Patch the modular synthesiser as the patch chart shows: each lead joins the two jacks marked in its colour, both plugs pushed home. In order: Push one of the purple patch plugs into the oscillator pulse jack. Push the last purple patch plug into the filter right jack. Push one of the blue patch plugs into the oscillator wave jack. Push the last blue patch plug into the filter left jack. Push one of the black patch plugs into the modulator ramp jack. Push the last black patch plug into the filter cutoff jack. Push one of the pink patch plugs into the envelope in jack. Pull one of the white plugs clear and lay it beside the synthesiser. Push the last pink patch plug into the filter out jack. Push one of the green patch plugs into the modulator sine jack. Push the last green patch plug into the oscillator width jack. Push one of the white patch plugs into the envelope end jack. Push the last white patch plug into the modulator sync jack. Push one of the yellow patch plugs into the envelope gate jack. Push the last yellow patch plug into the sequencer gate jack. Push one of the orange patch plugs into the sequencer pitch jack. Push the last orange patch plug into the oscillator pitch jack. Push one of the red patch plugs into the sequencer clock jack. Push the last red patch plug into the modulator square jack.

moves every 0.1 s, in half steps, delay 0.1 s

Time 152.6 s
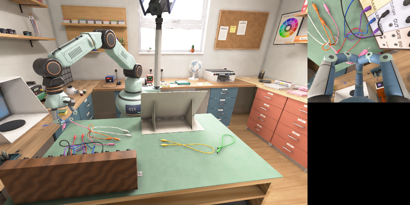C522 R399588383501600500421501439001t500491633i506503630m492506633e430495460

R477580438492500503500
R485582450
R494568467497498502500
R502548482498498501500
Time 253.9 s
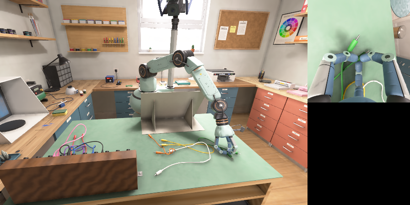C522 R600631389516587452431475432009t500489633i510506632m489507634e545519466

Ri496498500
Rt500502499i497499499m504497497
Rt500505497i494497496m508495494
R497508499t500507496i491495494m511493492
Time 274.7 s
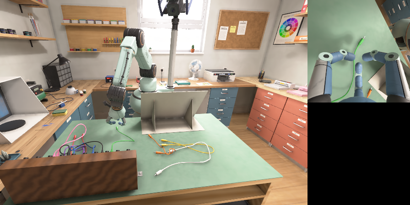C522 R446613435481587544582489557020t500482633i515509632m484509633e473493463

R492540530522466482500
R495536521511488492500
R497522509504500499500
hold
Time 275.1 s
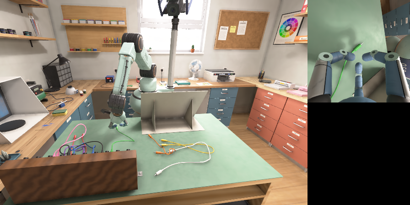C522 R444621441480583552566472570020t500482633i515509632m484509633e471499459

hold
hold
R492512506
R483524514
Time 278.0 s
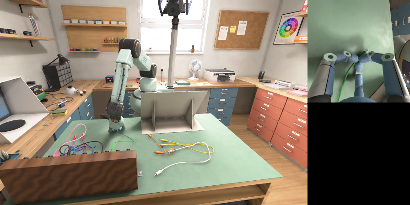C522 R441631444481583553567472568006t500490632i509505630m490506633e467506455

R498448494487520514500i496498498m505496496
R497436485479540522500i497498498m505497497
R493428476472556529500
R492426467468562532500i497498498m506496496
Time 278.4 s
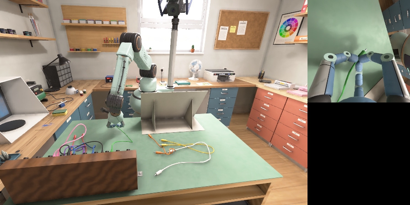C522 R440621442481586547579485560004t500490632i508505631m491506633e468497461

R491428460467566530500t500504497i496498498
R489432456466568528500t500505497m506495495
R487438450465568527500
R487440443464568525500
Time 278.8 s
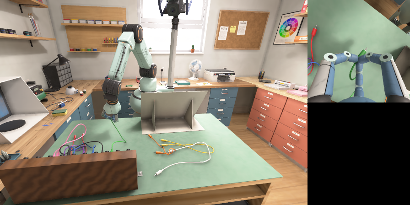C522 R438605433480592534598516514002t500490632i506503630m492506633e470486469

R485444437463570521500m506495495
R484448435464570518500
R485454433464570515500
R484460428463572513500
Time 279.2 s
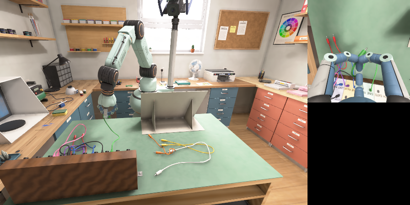C522 R435593420478596518586528458002t500490632i506503630m492506633e471481474

R484466424464572511500
R482470422463572506500
R483478419463572503500
R483486417464572501500
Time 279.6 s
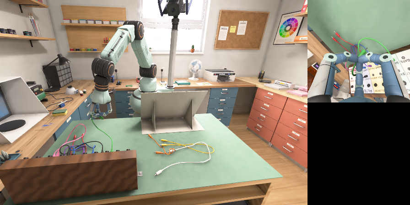C522 R432585403477597504548515414002t500490632i506503630m492506633e471483472

R484498414464574498500
R484510414464574498500
R484524414465574495500
R486536417467572491500
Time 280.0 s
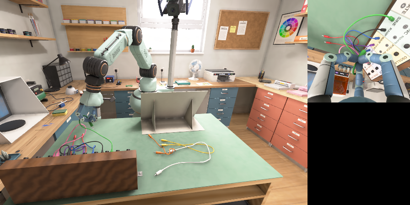C522 R428584384476597492494490401002t500490632i506503630m492506633e468491465

R490550429472570488500
R494560443478560489500
R498554465485536493500
R500542483
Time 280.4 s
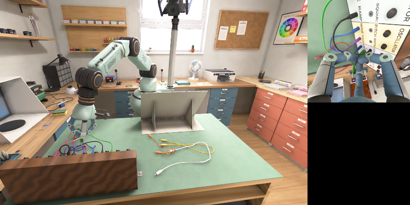C522 R426594368477596485445474420002t500490632i506503630m492506633e465506456

R501524494500500500500m505495496
Rt500504498i499500500m504496497
hold
Ri499499500
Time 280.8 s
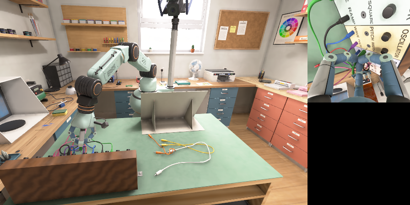C522 R426600366477596484441473424002t500491632i506503630m492506633e465511454

Rm505495496
hold
R499506496
R498514490499500498500
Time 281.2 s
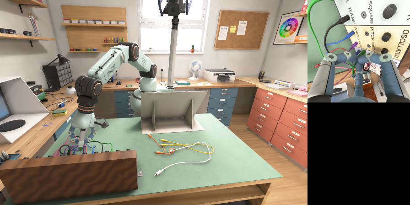C522 R426600366477596484441473424002t500491633i506503630m492507633e465510454

R496514488
hold
hold
hold
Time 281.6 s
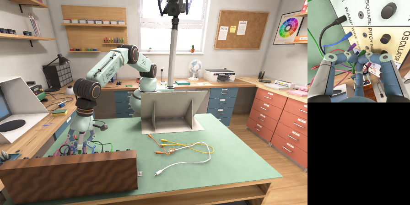C522 R425602364478596484441474424002t500491633i506503630m492507633e464514452

R496504498i498499499
R491510497
R489510498
R492506498
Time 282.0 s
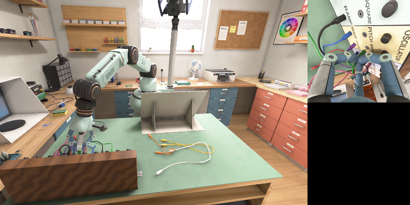C522 R425603363478596484441474424002t500491633i506503630m492507633e463515452

R494506499
hold
R507502493
R516500489
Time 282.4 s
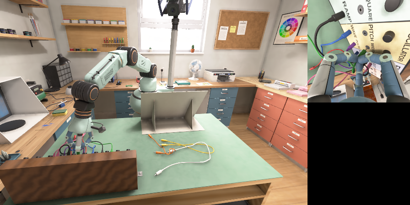C522 R423604363478596484441474424002t500491633i506503630m492507633e463516452

R514504488t500505497m506495495
R506506488i497498499m507495495
R503508491t500506496i496498498m508494494
Ri496498497
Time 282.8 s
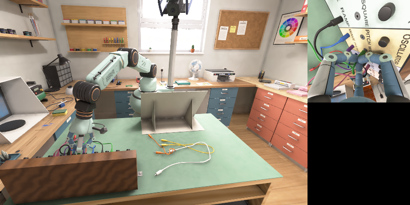C522 R425604362478596484441473424002t500490633i506503630m491506633e464518451

hold
hold
R504506495t500511492i491495492m514491488
R503508493t500517487i484491485m521487480
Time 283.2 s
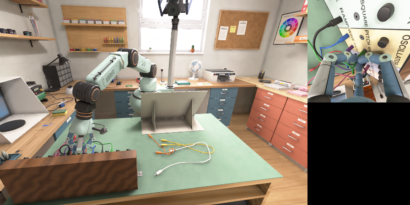C522 R425604361478596484441473424002t500490633i505503630m491506633e464518451

R503512491t500519484i481489481m524485475
R502514489
R504512488
hold
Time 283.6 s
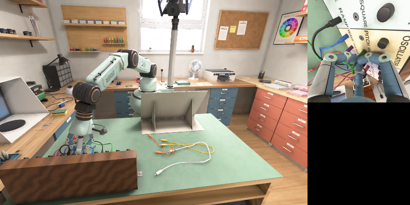C522 R425605361478596484441473424001t500491633i504503629m491506633e464520450

hold
hold
R502504499t500517486i484490485m522486478
R501500502t500509492i493496493m513492488
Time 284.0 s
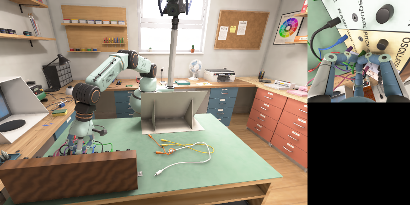C522 R426605360478596484441473424001t500491633i504503629m491506633e464521450

Rt500494499i508504501m497501497
R501500502t500489501i513507503m491504499
Rt500488502i513507504m490504500
Rt500493501i508505503
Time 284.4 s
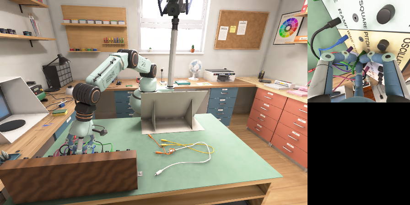C522 R426605361478596484441473424015t500483633i512507631m487508631e464520450

Rt500498499i503502501m497501501
hold
hold
Rt500501500
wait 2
R506480501
R511456502498500501500
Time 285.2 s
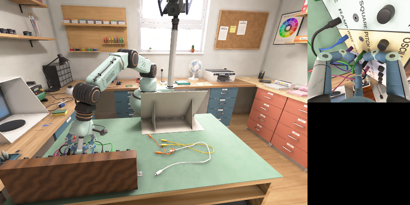C522 R426605361478596484441473424024t500480632i517510632m482510633e464519450

R516430509492514503500
R523418516490530502500
R546426521490536502500
R574446522490538502500m501500500
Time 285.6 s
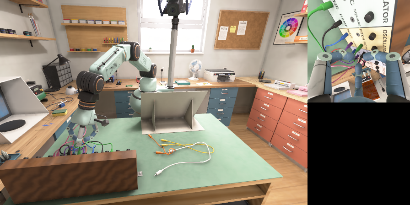C522 R429592362475595481434469432024t500480632i517510632m482510633e467508454

R593468518490536502500t500503498i495497497m505497497
R599486516491534501500t500500501i500499500m501500500
R601500512491532501500t500505498i494496496m506496496
R602510510490532500500t500499501i501501501m499501501
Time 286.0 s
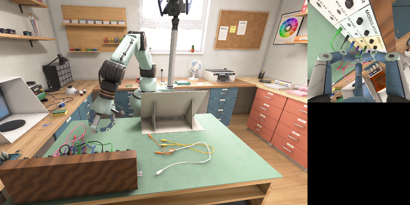C522 R447584367468593481419463455019t500482632i515509631m485508631e479496459

R601520508487530499500t500503498i495498498m505497498
R599524506486528500500t500499501i502502502m498502502
R598528505484528499500t500499501i502501502
R597534503484528499500m497502502
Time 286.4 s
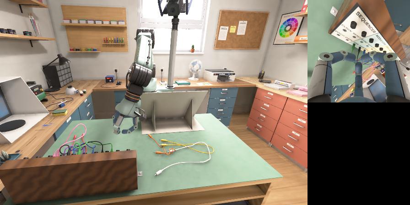C522 R469587369463591480411459478014t500484631i512508630m488507630e491494460

R595540500482528498500
R593542497479526498500
R591546495478526496500
R590550493477526494500
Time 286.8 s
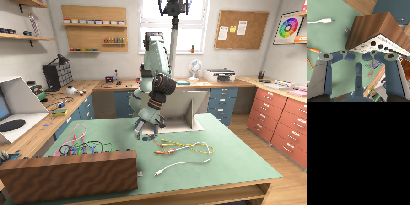C522 R490595369460588475409459503020t500482632i515509632m485509632e502497458

R584556491475526493500
R577562488475528493500
R560572485475528493500
R537574484478524493500
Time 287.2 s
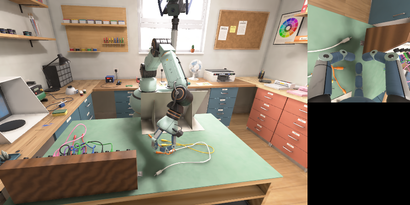C522 R509607367458585468410466528020t500482632i515509632m485509632e512507455

R514560488488516496500
R499542491
R495522496
hold
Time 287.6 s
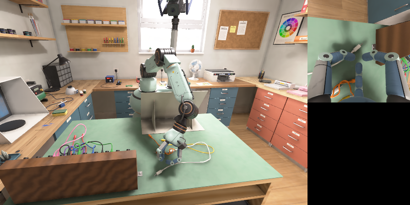C522 R513620364456583465414472542020t500482632i515509632m485509632e516518452

hold
hold
R493512490
R489524481502502499500
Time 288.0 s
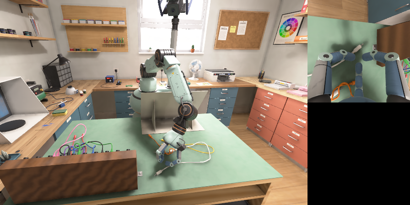C522 R513621364456583465414472542020t500482632i515509632m485509632e516518451

R489530484
R492526489
R495522493
R498520497
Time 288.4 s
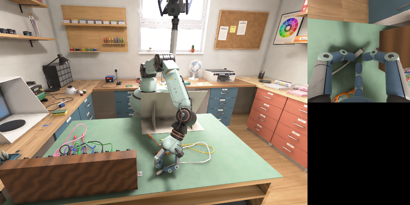C522 R511627360456583466414472543020t500482632i515509632m485509632e515525449

R499520498
R500518500
R500512500
hold
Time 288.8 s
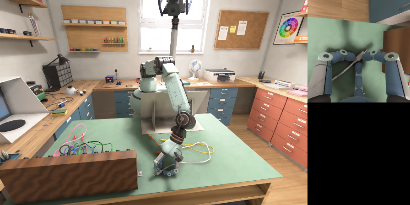C522 R510631360456583466414472543019t500482632i515509632m485509632e515528448

hold
Rt500505501i496498500m504497500
hold
Ri496497500m504497500
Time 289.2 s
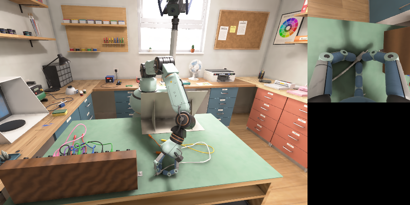C522 R511631360456583466414473543015t500485632i514508633m486508633e515528448

Rt500504500i496497500m504497500
Rt500504500i500499500m504497500
Rt500500499i498500499m501499499
Rt500502498i495498497m504498497
